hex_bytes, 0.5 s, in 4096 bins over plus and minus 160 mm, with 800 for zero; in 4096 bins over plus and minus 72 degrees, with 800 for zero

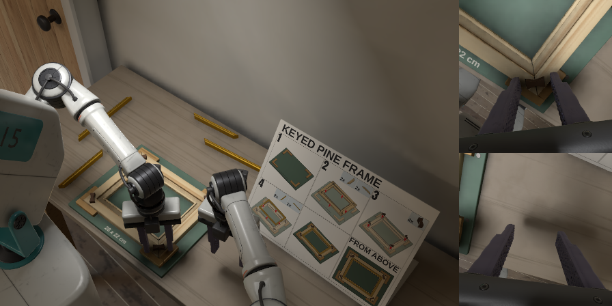R -11 1132 678, 0 100 0, 87 0 -48, 64. L -187 1181 732, 0 100 0, 100 0 10, 46. Base. Camera 2071, -1 75 66, 100 1 0

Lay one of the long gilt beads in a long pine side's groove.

8008008008008008007F18017F15B3800800800A43800800800
